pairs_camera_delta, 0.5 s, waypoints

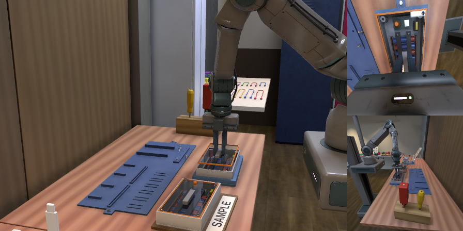R 152 113 1217, 0 97 24, 96 7 -27, 13. Base. Camera 470, 0 -97 -24

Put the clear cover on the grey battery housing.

position x=+0 y=+19 z=+5 rotation rx=+0.0 ry=+0.0 rz=+0.0 grip=-7 | base forward=+0 left=+0 turn_left=+0.0
